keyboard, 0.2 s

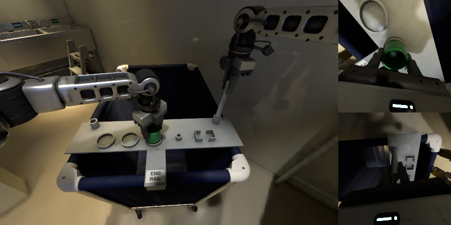R 215 266 430, 0 100 0, 22 0 -98, 21. L -61 396 331, 0 100 -1, 67 1 74, 59. Base. Head 0 42. Camera 484, 0 67 74, 100 0 0

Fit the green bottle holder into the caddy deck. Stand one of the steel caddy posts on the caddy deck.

R> f5 x21 L> f5 x10
